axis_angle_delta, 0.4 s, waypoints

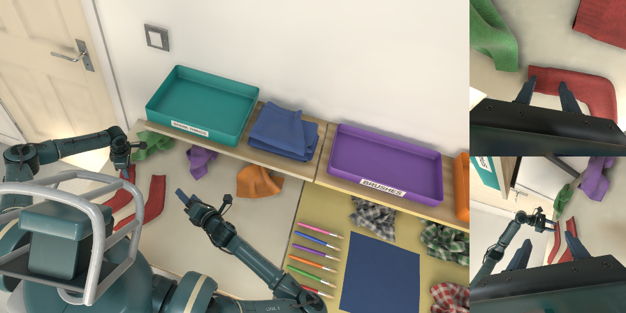R 418 -33 196, 52 81 -26, 38 -49 -78, 66. L 528 286 26, 0 -1 -100, -92 -40 1, 46. Base. Camera -83 -305 1167, 59 14 -80, 33 -94 7

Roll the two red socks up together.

left position: 0.0 0.0 -1.1; rotation: 0.32 -0.82 0.48 0.1
base: 0.0 0.0 0.0
